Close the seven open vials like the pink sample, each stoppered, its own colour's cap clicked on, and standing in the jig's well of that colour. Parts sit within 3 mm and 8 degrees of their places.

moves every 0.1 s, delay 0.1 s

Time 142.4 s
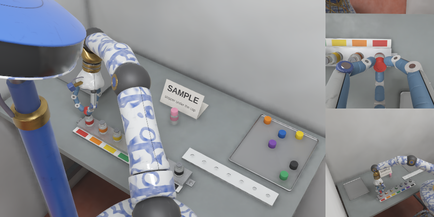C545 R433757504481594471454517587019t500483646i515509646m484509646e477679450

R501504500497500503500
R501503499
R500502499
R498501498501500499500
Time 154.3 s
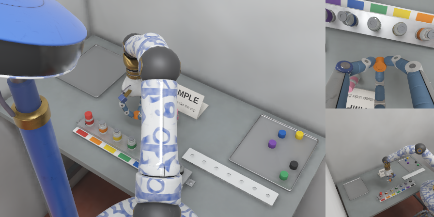C545 R472755497498598482443513581020t500483646i516509646m485509646e494655438

R448501496498509501500
R451502496498508501500
R461504497498505501500
R473506497499503501500
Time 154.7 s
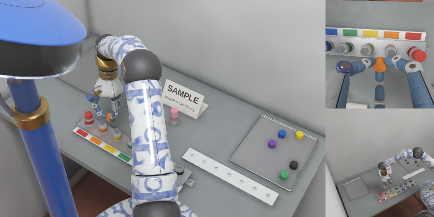C545 R450756494496598479453517587020t500483646i515509646m484509646e484659440

R486503499t500510495i486493492m513492493
Rt500508497i488494494m510493495
hold
R501500500
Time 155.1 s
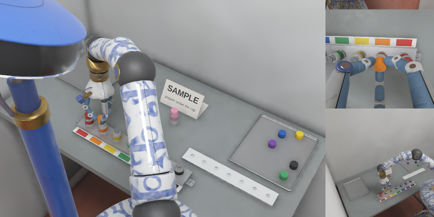C545 R445757494495598479454517587020t500482646i515509646m484509646e480661441

Rt500509496i489494494
hold
hold
R503502504494500504500
R505504507489500508500m511494494
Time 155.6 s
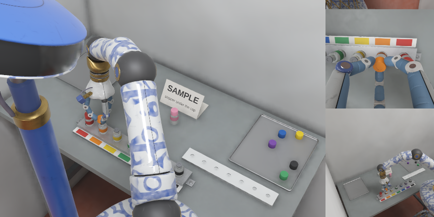C545 R445757494494598479454517587020t500482646i515509646m484509647e480661441

R504505507490500508500i488493494m512494494
R502505503493500505500t500511495i487492493m514493493
R500504501i486492492
R500503501
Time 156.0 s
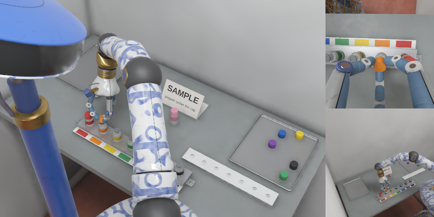C545 R446759496485593465452524585020t500482646i516509646m484509646e484670447

R500502499
R499501497
R498501496506500496500t500512494i485492492m514491492
R497501496513500491500
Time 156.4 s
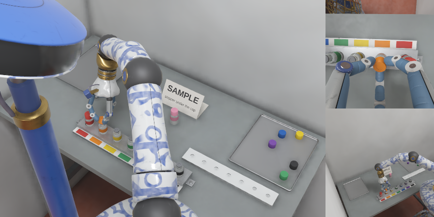C545 R446760495486593466453524585020t500482646i516509646m484509646e484671448

R497500495516500489500i484492491m515490492
R498500496516500489500t500512494
R498500497516500489500
R498500496516500490500
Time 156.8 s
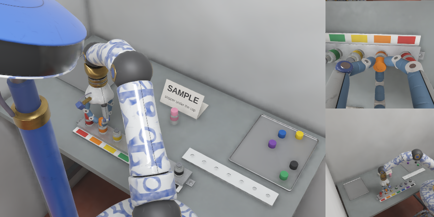C545 R445761494501599488455511589020t500483646i515509646m484509646e478660440

R498500497510500493500
hold
hold
hold
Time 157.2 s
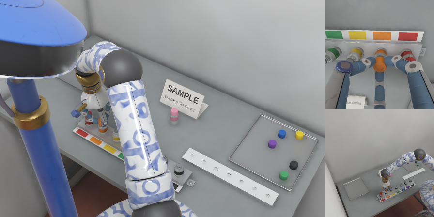C545 R445761494508600500456504590020t500483646i515509646m484509646e473654434

hold
R500503500t500515492i480489488m520489488
R501506500t500525485i469482476m532482476
R500506500t500532479i462478466m538478466
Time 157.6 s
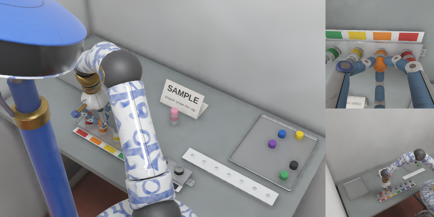C545 R445762494509600500456504590019t500483646i515509646m484509646e473655434

R500506500t500531479i462478465m538477466
R500507500
R500507500i462479466
R500507500500500500500t500531479i463479467
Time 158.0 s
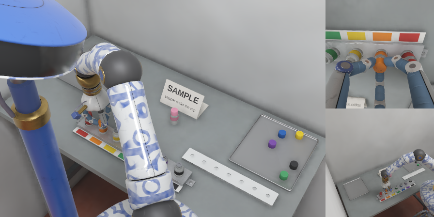C545 R445763494508600500456504590018t500484645i515509645m485509646e473655435

hold
R500503500
R500499500
R500497500
R501495500
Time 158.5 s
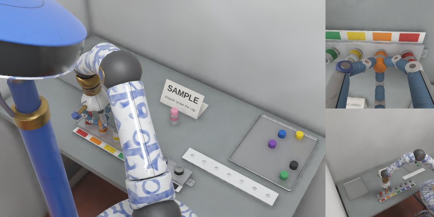C545 R445763494509600500456504590018t500484645i515509645m485509646e473655434

R501495500
R500498500
hold
hold
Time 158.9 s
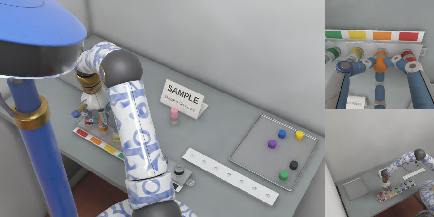C545 R445762494508600500456504590018t500484645i515509645m485509646e473655434

R500502500t500524485i470483477m531482476
R500505500t500509496i488493494m512493494
Rt500499500i500500501m500500501
Rt500499500i500501500m499500500
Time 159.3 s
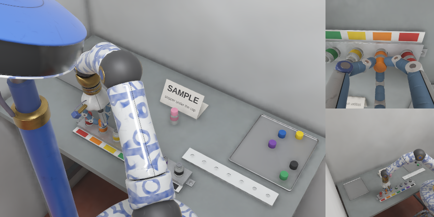C545 R445763494509600500456504590019t500484645i515509646m485509646e473655434

Rt500499500i501501500m499500500
Rt500499499i501501499m498501499
Rt500495500i504502500m495502500
R500499500t500493501i505503500m494503500
R501488500t500494501m496502500
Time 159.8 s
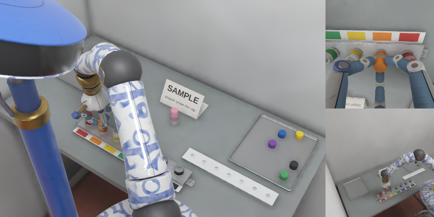C545 R445763494508600500456504590026t500480645i518510646m482511646e473655435

R505477500500499500500t500497501
R521477499500497500500
R539482498500495500500
R550491498500494500500
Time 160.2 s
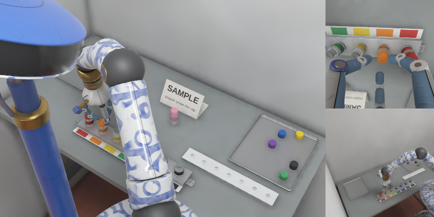C545 R448756494508600501454503589035t500474647i522513646m478513646e476651432

R554499498500493499500
R555503499499493499500
R555504498499493499500
R555504498500492499500
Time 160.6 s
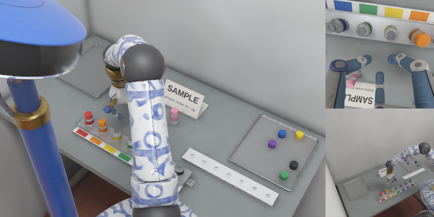C545 R471754494509600501445504584036t500474647i522513646m478513646e487646429

R555504498500491499500
R556503498500491500500
R555503498500492500500
R555503498500491499500
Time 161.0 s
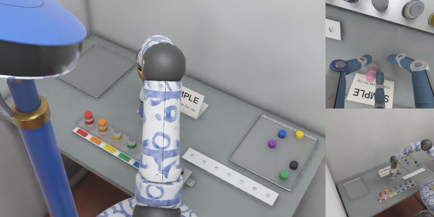C545 R495756493509600503435504576036t500474647i522513646m478513646e499644427

R554504498500491499500
R555504498500491499500
R555503498500491499500
R555503499500490499500
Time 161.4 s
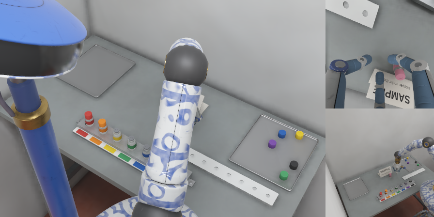C545 R519758493509600504426504567036t500474647i522513646m478513646e510645426

R555504499500490499500
R555504498500491499500
R555503498501491499500
R555503498501491499500
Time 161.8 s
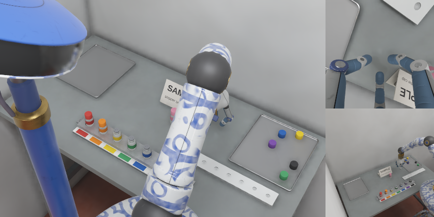C545 R540759493509599505418505556036t500474647i522513646m478513646e523649425

R555503498500491499500
R555504499500491499500
R554504499500491499500
R555503499501492499500
